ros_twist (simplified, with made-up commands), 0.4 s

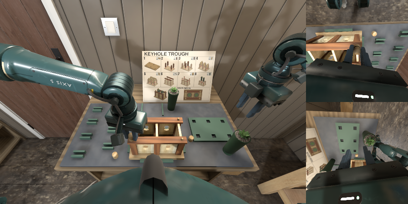R 399 -325 230, 0 0 -100, -97 -26 0, 37. L 330 76 168, 1 -1 -100, 26 97 -1, 21. Base. Head 0 45. Camera 111 0 555, 71 0 -71, 0 -100 0

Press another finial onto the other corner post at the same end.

right_twist: {linear: {x: 0.000, y: 0.000, z: 0.000}, angular: {x: 0.00, y: 0.00, z: 0.00}}
right_gripper: {position: 0.037}
left_twist: {linear: {x: 0.000, y: 0.000, z: -0.012}, angular: {x: 0.00, y: 0.00, z: 0.00}}
left_gripper: {position: 0.000}
cmd_vel: {linear: {x: 0.000, y: 0.000}, angular: {z: 0.000}}
head: {pan: 0.00, tilt: 0.00}
